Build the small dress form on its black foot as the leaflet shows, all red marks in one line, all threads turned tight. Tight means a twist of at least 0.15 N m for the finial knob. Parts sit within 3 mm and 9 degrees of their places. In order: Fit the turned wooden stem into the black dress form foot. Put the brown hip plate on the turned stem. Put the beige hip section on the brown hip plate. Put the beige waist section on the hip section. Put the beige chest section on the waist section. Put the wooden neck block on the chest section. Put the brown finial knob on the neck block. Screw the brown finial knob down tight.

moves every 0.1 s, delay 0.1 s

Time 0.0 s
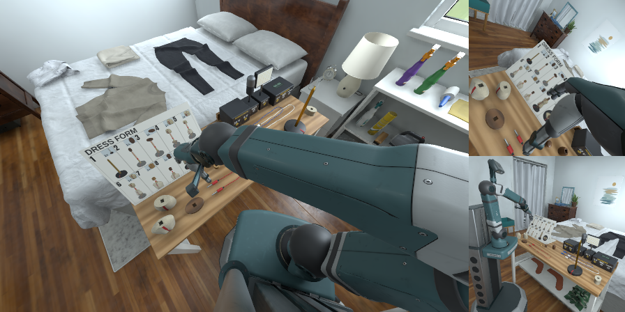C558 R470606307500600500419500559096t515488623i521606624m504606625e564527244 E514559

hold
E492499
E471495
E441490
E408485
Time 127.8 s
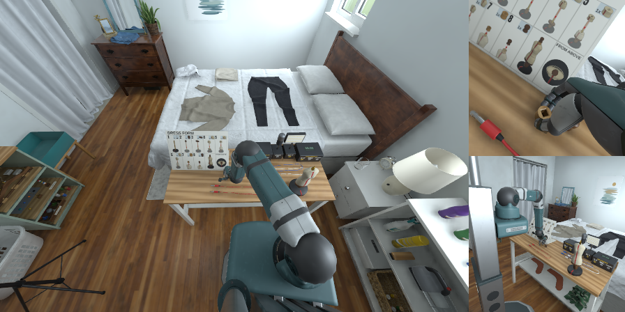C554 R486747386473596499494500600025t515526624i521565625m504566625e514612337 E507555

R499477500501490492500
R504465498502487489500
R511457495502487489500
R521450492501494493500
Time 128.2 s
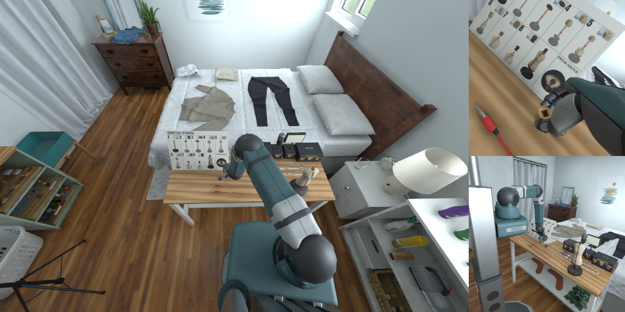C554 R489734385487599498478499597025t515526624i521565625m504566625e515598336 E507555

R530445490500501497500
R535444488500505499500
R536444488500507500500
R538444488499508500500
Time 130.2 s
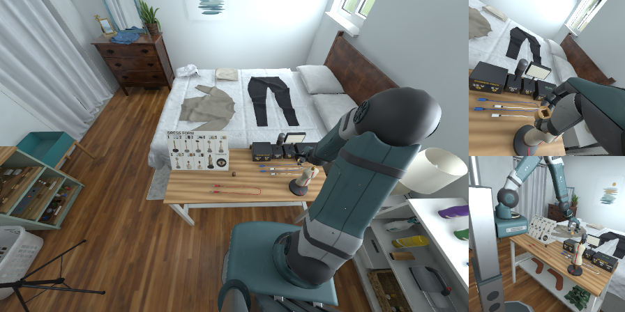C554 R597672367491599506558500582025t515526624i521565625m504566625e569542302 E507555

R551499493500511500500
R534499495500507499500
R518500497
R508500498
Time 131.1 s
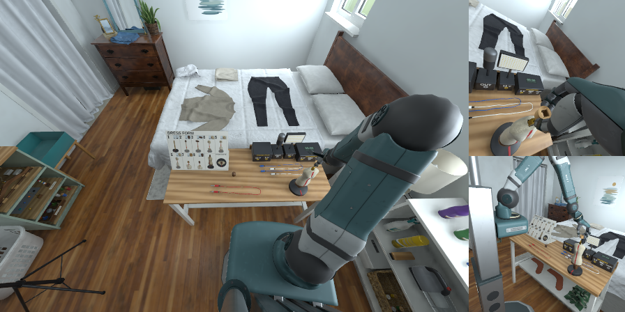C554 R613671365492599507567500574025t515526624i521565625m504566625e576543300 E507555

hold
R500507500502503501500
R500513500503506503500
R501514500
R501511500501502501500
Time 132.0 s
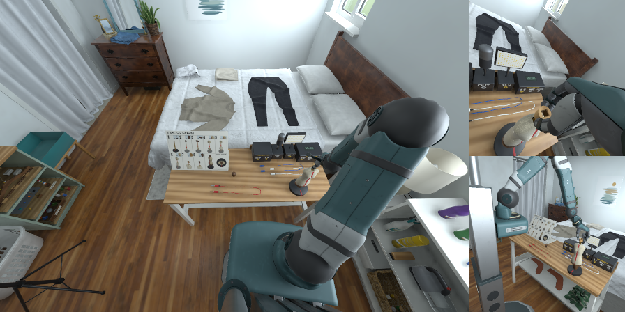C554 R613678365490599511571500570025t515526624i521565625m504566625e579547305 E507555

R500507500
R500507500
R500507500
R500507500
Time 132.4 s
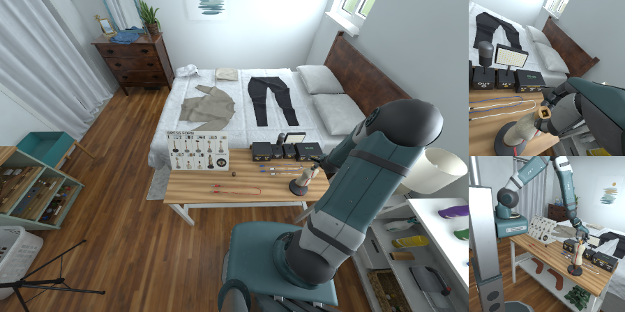C554 R613681365490599511571500570025t515526624i521565625m504566625e580549306 E507555

R500507500
R500507500
hold
Rt502504500
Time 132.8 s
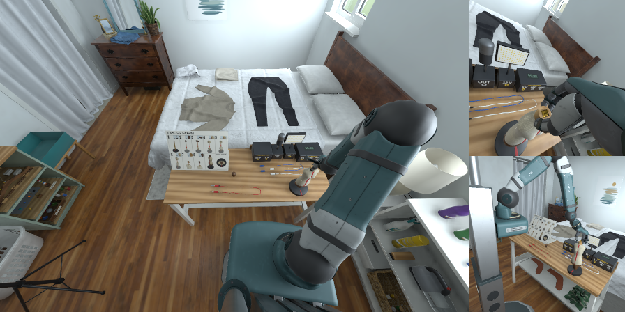C554 R613684365490599511571500570025t515526624i521565625m504565625e581552308 E507555

hold
hold
Rt500502499i500499500m500499500
Rt499500500i500500501m500501500
Rt499498500i500502500m500502500
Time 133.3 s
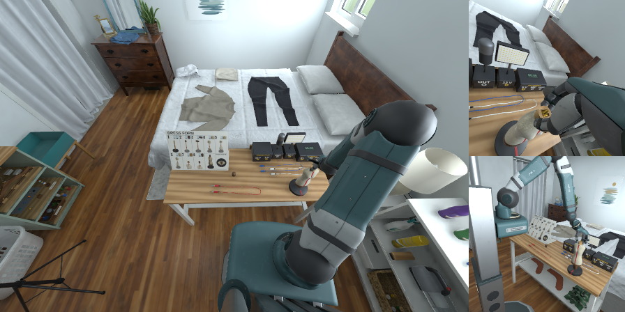C554 R613684365490599511571500570025t516525624i522565625m504566625e581552308 E507555

Rt500496500i500504500m500505500
Rt500490500i500511500m500510500
Rt500492500m500509500
Rt500495500
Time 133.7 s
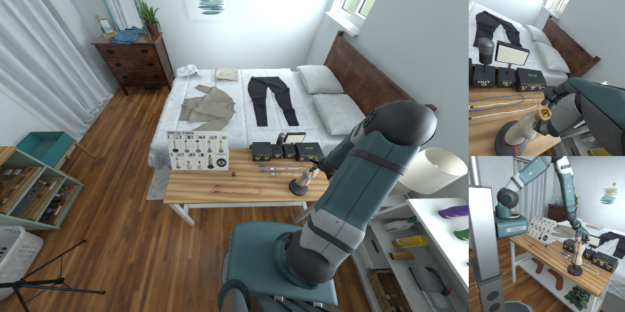C554 R613684365490599511571500570039t515519625i522573626m504573625e581552308 E507555

Rt500499500
hold
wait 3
R501495500
R502487499
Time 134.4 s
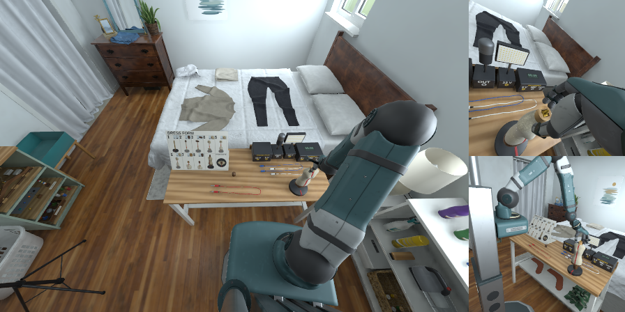C554 R613684365490599511571500570046t515516625i522577626m504577625e581552308 E507555

R502475497500501500500
R502463496
R490469502501500501500
R469493512503497502500
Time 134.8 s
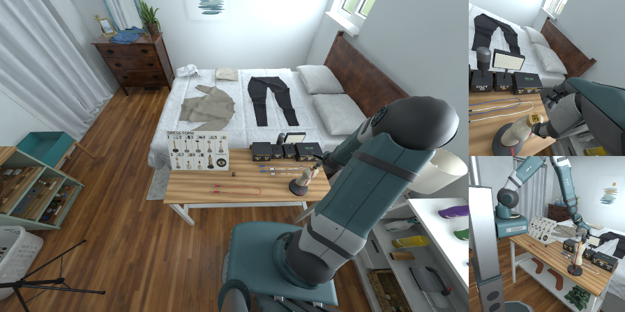C554 R612671365489599512572500570046t515516625i522577626m504577625e576543301 E507555

R454515520504495503500
R448528523505495504500
R446533522506496505500
R445534520508497506500
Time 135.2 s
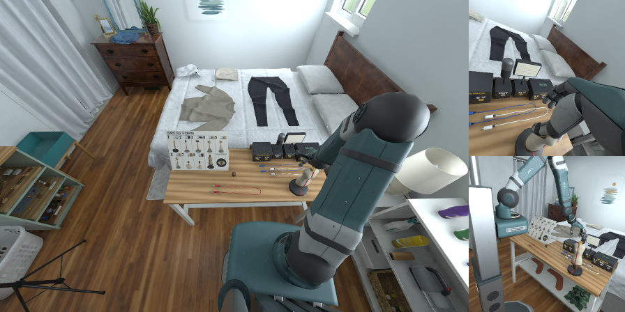C554 R592681373483597518567498574046t515516625i522577626m504577625e571549311 E507555

R444534518509498508500
R443534515510500510500
R443533511509499509500
R442533508506495507500
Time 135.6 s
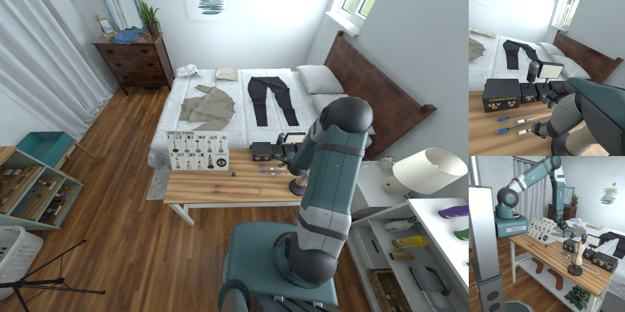C554 R571693380473592528566497575046t515516625i522577626m504577625e566559323 E507555

R441533507502490504500
R441533506499487501500
R442533505498486500500
R442533506499487501500
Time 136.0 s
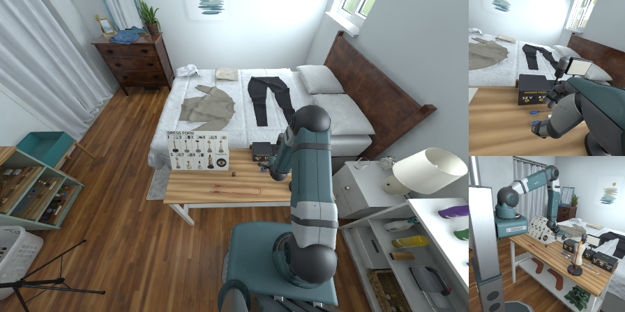C554 R544709383464590524552498585046t515516625i522577626m504577625e550576336 E507555

R442533507501489502500
R443534507501491504500
R448531506501493505500
R456526506501495505500
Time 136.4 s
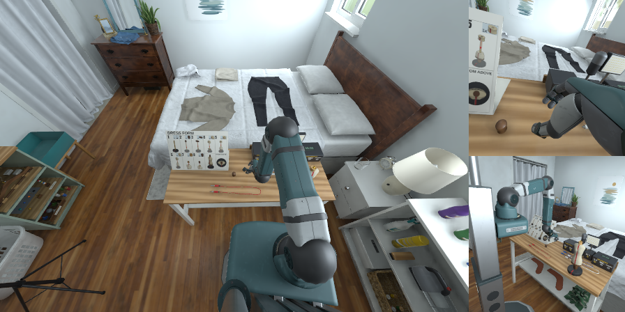C554 R523722386458589520541499591046t515516625i522577626m504577625e539587340 E507555

R468518504501497504500
R482510502501498502500
R492504501
hold
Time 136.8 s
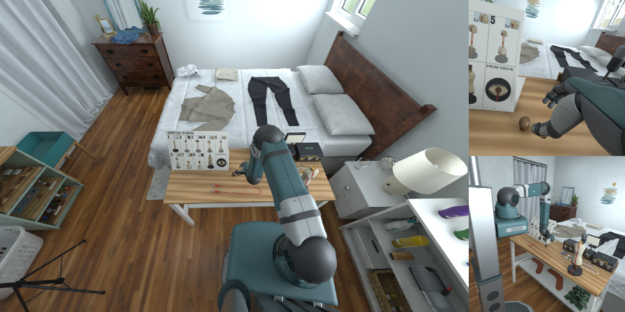C554 R512728387454587519537500593046t515516625i522577626m504577625e531597341 E507555

R499500500
R499500501500500500500
hold
R500500500
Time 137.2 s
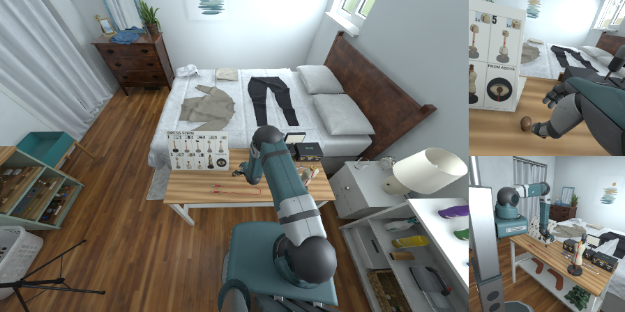C554 R511729388453586519537500593046t515516625i522577626m504577625e530597341 E507555

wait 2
R495510502500499500500
R489520503500498500500
R486527504500497500500
R485529505500497500500
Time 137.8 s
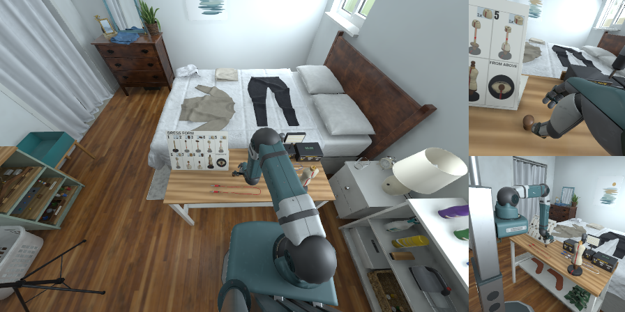C554 R509733388453586518535500594046t515516625i522577626m504577625e528602341 E507555

R486526504500497500500
R488521504
R494512502500499500500
hold
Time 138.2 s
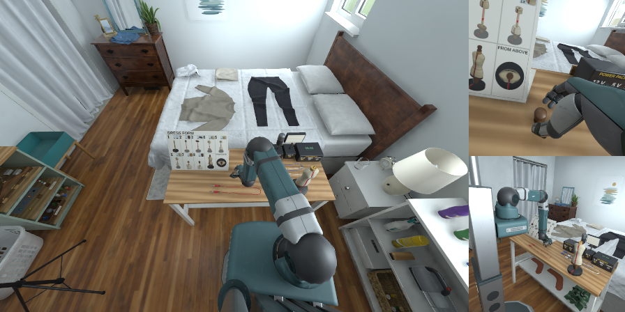C554 R503744390452586516532500595046t515516625i522577626m504577625e525613341 E507555

R500500500
hold
Rt500507500i500494500m500494500
Rt500513500i500488500m500488500
Rt500513500i500487500m500488500
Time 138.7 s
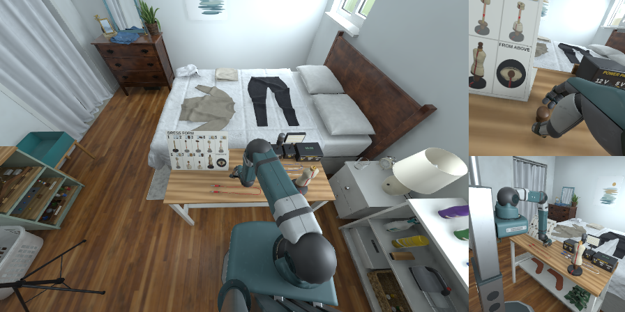C554 R502745390452587516531500595035t515522625i522572626m504571625e525614341 E507555

Rt500506500i500494500m500495500
Rt500505499i499496499m500499500
Rm500500499
Rt500506498i499495498m501498499
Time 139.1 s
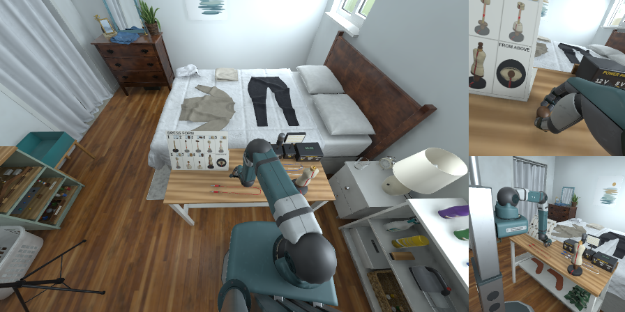C554 R502745390452587516531500595023t515528625i521566626m504566625e525614341 E507555

Ri500495499
Rt501505499
Rm500499500
hold
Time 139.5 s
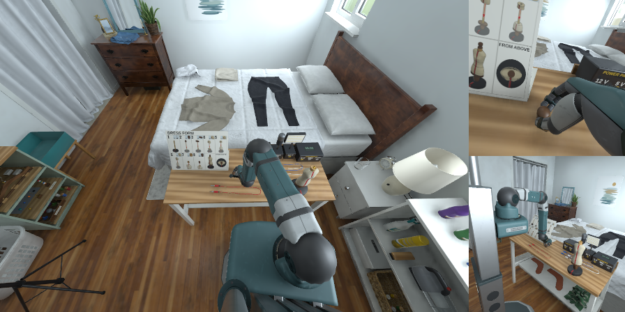C554 R502745390452587516531500595022t515528624i521565625m504565625e525614341 E507555

R500498500
R501488500
R502475499500501501500
R509459496500502501500
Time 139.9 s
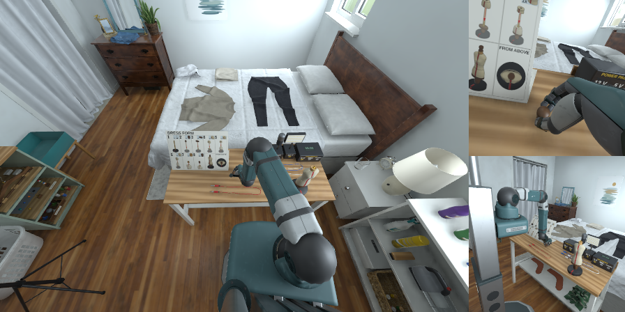C554 R502741390452586516531500595022t515528624i521565626m504565625e525612341 E507555

R517448491500504501500
R524443487500505501500
R528443485500505500500
R530443485500506500500
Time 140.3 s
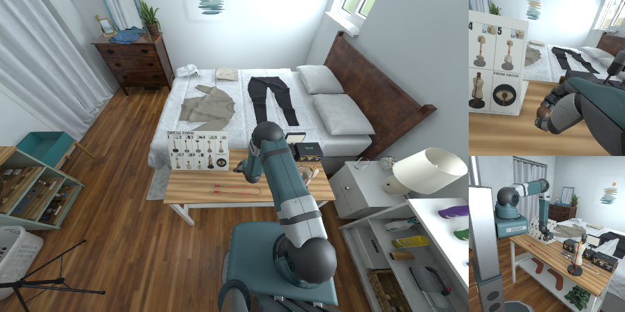C554 R512717385453586519538500593022t515528624i521565626m504565625e531586338 E507555

R532444484500506500500
R533444484500507500500
R534444484500507500500
R535445484500508500500
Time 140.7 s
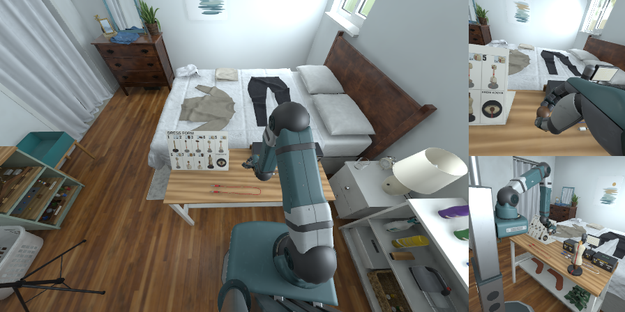C554 R526693379455586525547499588022t515528624i521565626m504565625e540562327 E507555

R538448484499509500500
R542451485499510500500
R548458486500512500500
R556474488500514500500
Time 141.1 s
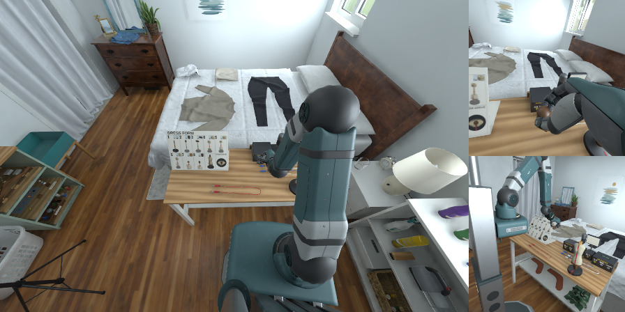C554 R543672372459586531559500580022t515528624i521565626m504565625e549544310 E507555

R564490491500516499500
R568499494500517499500
R569501495500517500500
R569500494499517500500
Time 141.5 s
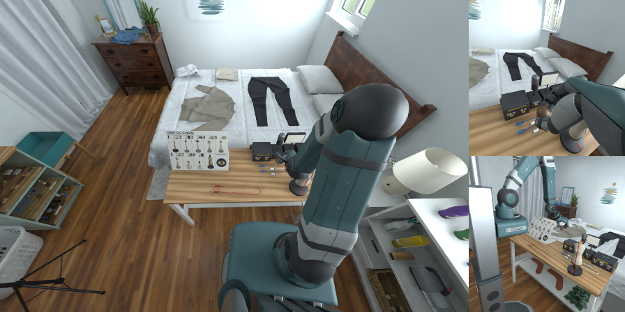C554 R569670369467586540577500564022t515528624i521565626m504565625e560542305 E507555

R570499492499517500500
R571499492500516499500
R569499491500515499500
R562499492500514499500
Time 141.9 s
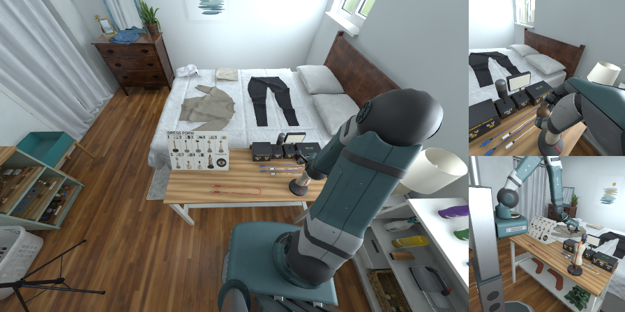C554 R594669367476586545588500547022t515528624i521565626m504565625e569542302 E507555

R551499493500511499500
R534499494500507499500
R519500496500504500500
R509500498
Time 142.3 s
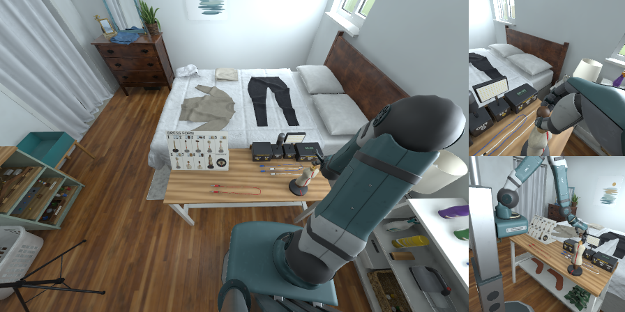C554 R611669364482586548594500535022t515528624i521565626m504565625e576543300 E507555

hold
R502500499500500499500
hold
hold
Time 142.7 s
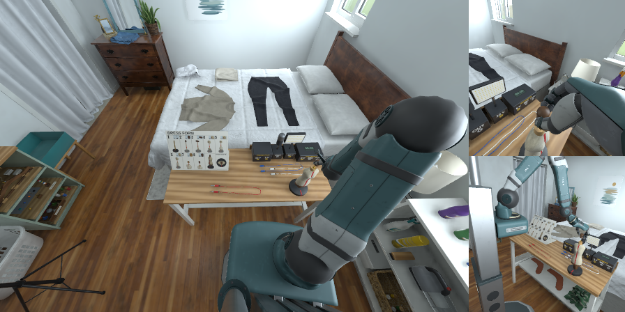C554 R613669364483586548594500534022t515528624i521565626m504565625e577544300 E507555

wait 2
R501506501498502504500
R502513502496504507500
R502514502496503506500
R501511501
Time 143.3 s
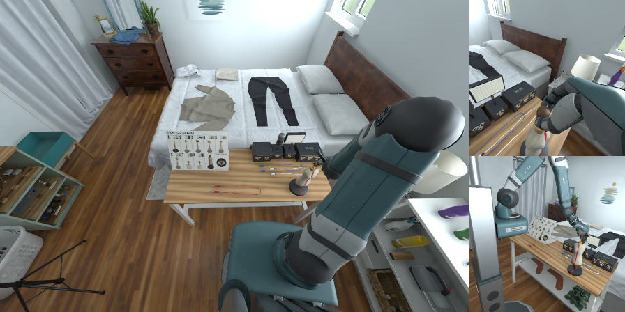C554 R613672364480586546595505532022t515528624i521565626m504565625e578545301 E507555

R500508499
R500507499t502506499i500496499
hold
hold
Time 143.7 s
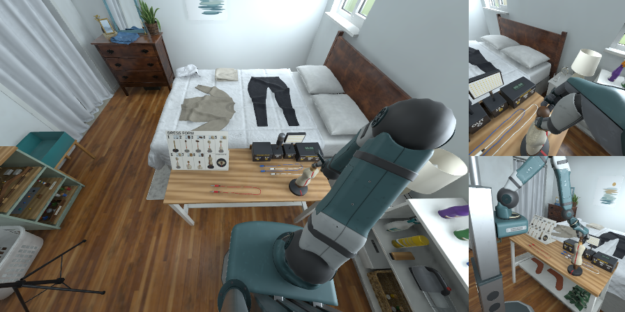C554 R613676364478587545595508531022t515528624i521565626m504565625e580547304 E507555

Rt501506499m500499500
hold
Rt500505499i500498500
Rt500502500i500499500
Rt500499500i500501500m500502500
Rt501497500i500504500m500504500
Rt501495500i500506500m500506500
Rt501495499i500507500m500506500
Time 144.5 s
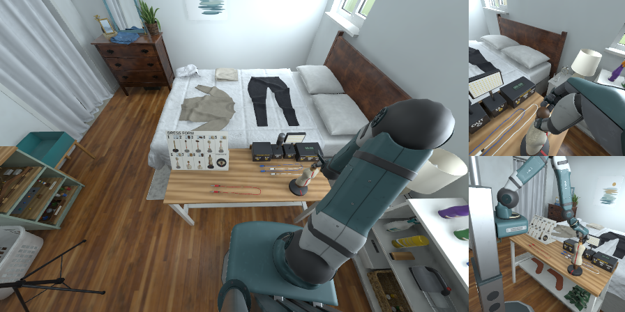C554 R613676364478587545595508531027t515524625i522566625m504567625e580547304 E507555

hold
Rt500499500
Rm500501500
Rt500501500
R500500500499498499500i499500500
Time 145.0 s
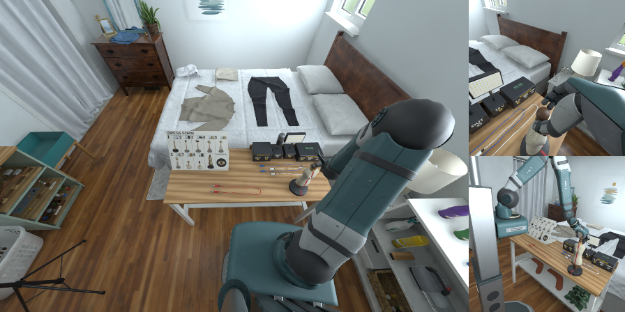C554 R613676364478587545595508531036t515521625i522572625m504572625e580547304 E507555

R499500502492489494500
R499499504485477488500
R498498505479467483500
R497498506476459481500
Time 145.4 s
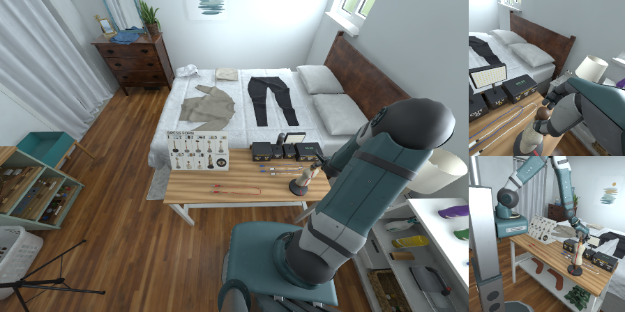C554 R613676365481595526586503551036t515521624i521572625m504572625e579546303 E507555

R496499506475455481500
R495499505476453482500
R494500503477452483500
R494501502478451484500
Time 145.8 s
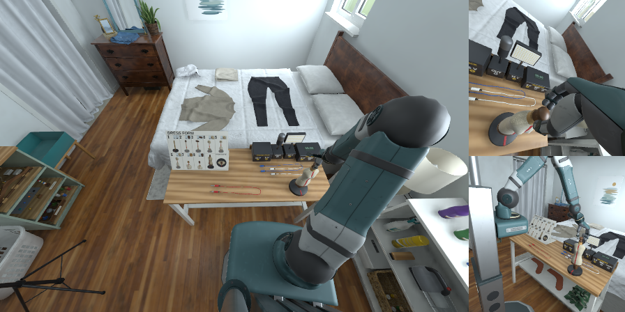C554 R613676365505599485538512591036t515521624i521572625m504572625e576546305 E507555

R494501501480450485500
R494501500481449486500
R496501499482449488500
R496502498482449489500
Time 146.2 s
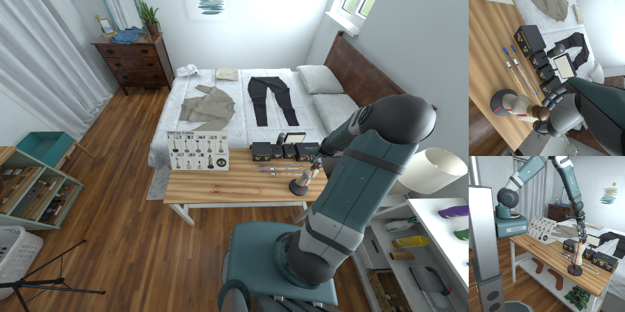C554 R612676365538589474481535592036t515521624i521572625m504572625e575547307 E507555

R497502497483448491500
R499501496484447492500
R500500495485447493500
R501500495486446495500
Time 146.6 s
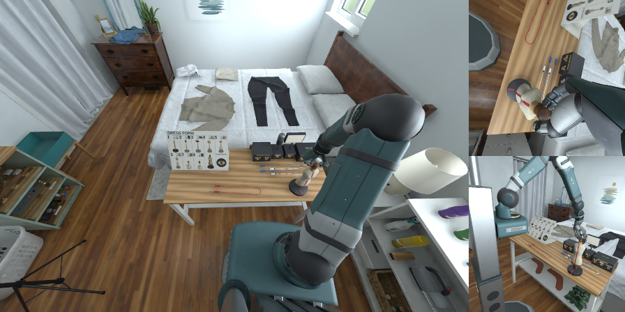C554 R612676364566576498430562536036t515521624i521572625m504572625e574549309 E507555

R503500495486446497500
R504499496487447499500
R505499497489451501500
R504499497491459502500
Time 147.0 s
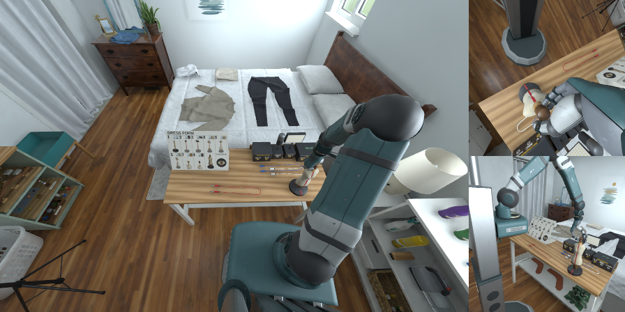C554 R612676364555577533431564466036t515521624i521572625m504572625e575549310 E507555

R503500498495475502500
hold
hold
hold
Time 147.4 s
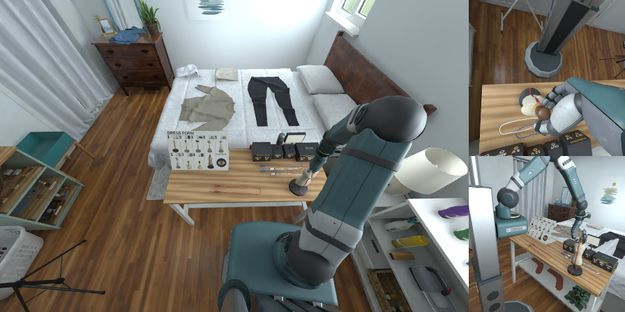C554 R613676363542580543444560443036t515521624i521572625m504572625e576550310 E507555

Rt500505500i500495500m500496500
hold
Ri500495500m500496500
Rt500504500i500496500m500501500
Rt500501500i500498500m500499500
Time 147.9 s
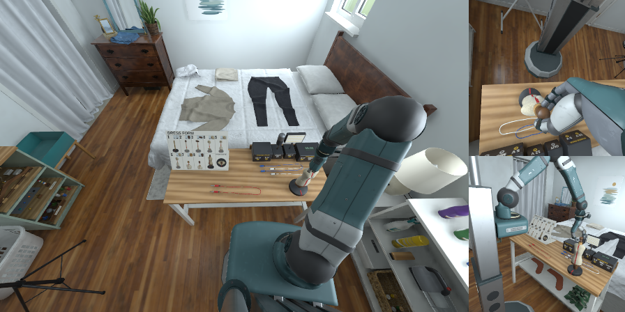C554 R613676363542580543444560443027t516526624i521567625m504570625e576550310 E507555

Rt500505499i500497499m500498499
R499500501500509500500t500502499i500498499
R498500503500524500500t500502499i500497499
R497501504500539500500t500502499
R497501506500551500500
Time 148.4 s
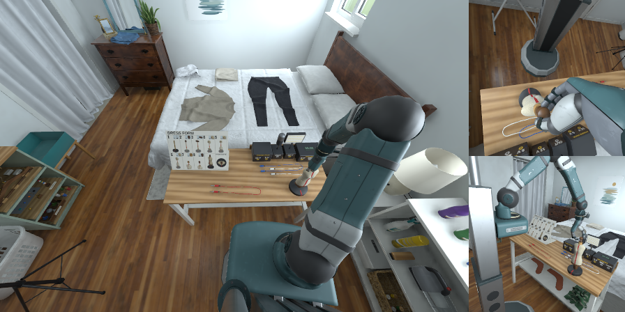C554 R612676364551580532432560457024t515528624i521565625m504568625e575551311 E507555

R498500507500557500500t500503499i500497499m500499500
R499501508500558500500t500504499m500498500
R501501508500558500500
R503501507501558499500
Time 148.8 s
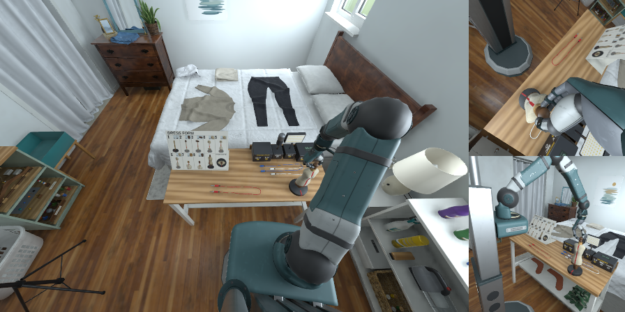C554 R612676364558580484423560520023t515528623i521564625m504568625e577555315 E507555

R504501506501559499500t501505500
R505501505501559500500t501506499i499497500
R507501504500558500500t501507499i499496500m500499500
R507501503500558500500t501509498i499495499m500497500
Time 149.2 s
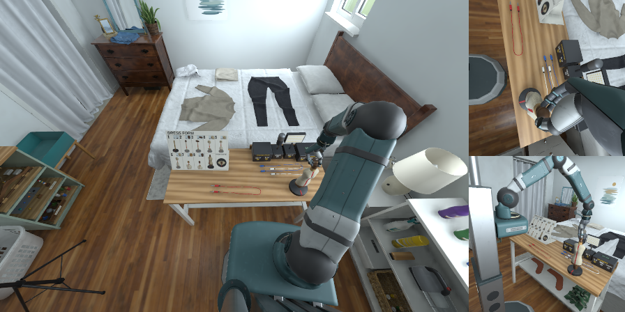C554 R612676365531580449458560568022t515528624i521564625m504567625e579558316 E507555

R508501501501559500500i500494499
R508501499501559500500t501510498
R507501497500558500500
R507501496500558500500
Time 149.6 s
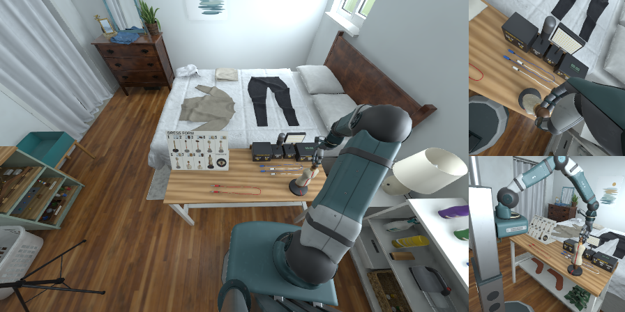C554 R613676366482580443524560576021t515529624i521563625m504565625e583559315 E507555

R506501495500559500500t502508498
R505501494500559500500t502506499i499497499m500499500
R503502493500558500500t502505499i499498499
R501501493500558500500t502504499m500501500
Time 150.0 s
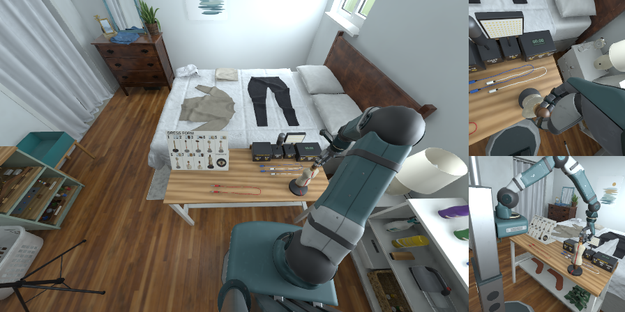C554 R614676366442580483577560523021t515528624i521563625m504565625e585556311 E507555

R500501493500559500500t502503499i500499499
R498501493500559500500
R497501493500558500500t502506499i500497499m500499500
R495502494499558501500t501509498i499495499m500498500
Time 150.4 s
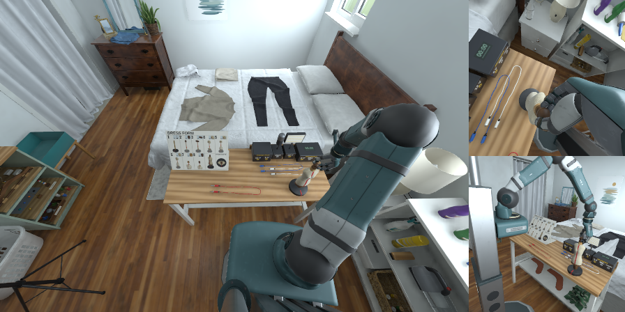C554 R614676365447580527572560465022t515528624i521564625m504566625e584553308 E507555

R494502495499559501500t501510498
R493501497500559500500
R493501498500555500500i500495499
R493502500499550500500
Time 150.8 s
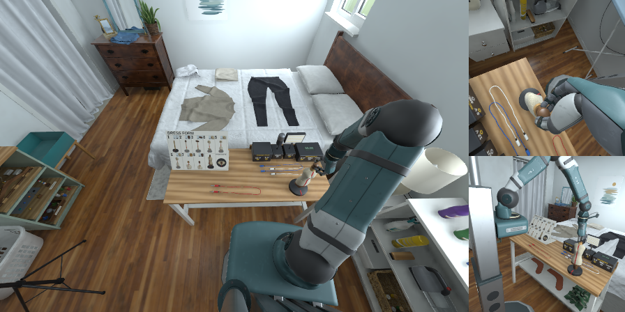C554 R614676364486580559520560423020t516529624i521563625m504566625e580550307 E507555

R495502501499537501500t500508498i500495499
R497502501500518500500t500506498i500496499
Ri499497499
Rt500505499i499498499m500499500
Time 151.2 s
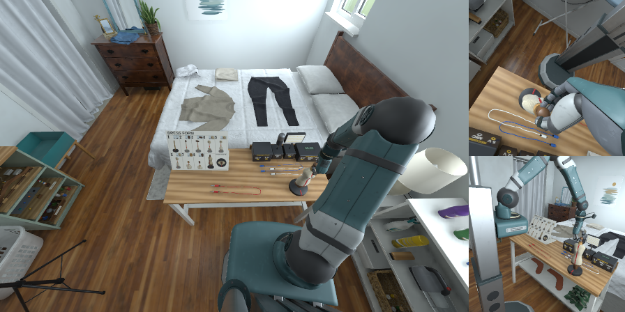C554 R613676363517580558477560423020t515529624i521563625m504566625e578549308 E507555

hold
R500500501500500500500t501507499
Ri500497500
Ri500496499
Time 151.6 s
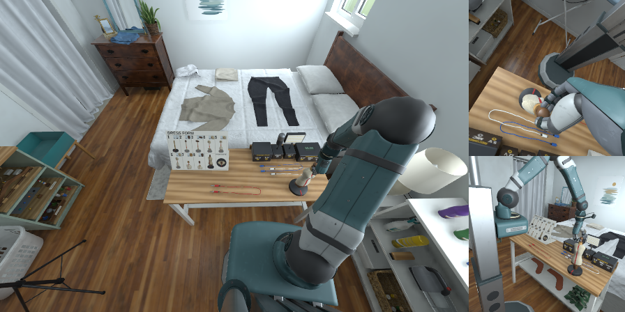C554 R613676363518580558477560424021t516529624i521564625m504566625e577549308 E507555

Rt500507498m501498499
R500500500500500500500
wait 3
Rt500504499i500497499m500499500
R500501501500499500500t500501500i500499500
R500502501t500499500i500501500m500501500
